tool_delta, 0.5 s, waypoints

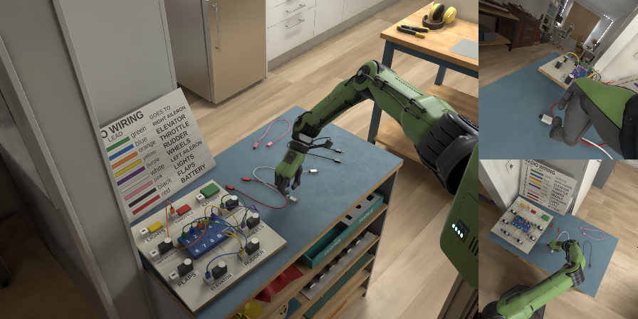R 118 1031 1014, -1 99 -16, -68 -12 -72, 8, tips 17 31 106, 18 63 108, 6 44 74, -10 40 66. Base. Camera 1941, -3 66 75, 100 4 0

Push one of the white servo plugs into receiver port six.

R506498507506498497501t500500500i500500500m500500500r500500500 B500500500
